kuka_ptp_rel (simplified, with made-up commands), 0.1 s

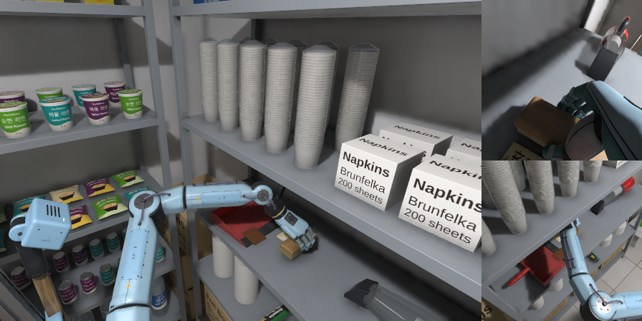R joints -66 68 -95 97 47 51 60, 889 10 48, 36 1 -93, 20 -98 7, 54, tips 15 10 124, 21 80 125, 4 78 126, -13 76 122, -27 75 109. Torso joints 499. Camera 228 -498 741, 54 72 -43, 80 -60 1

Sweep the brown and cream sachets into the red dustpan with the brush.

PTP_REL {A1 -0.39, A2 0.22, A3 0.00, A4 -0.23, A5 -0.12, A6 0.41, A7 0.53}
GRIP(38.9)
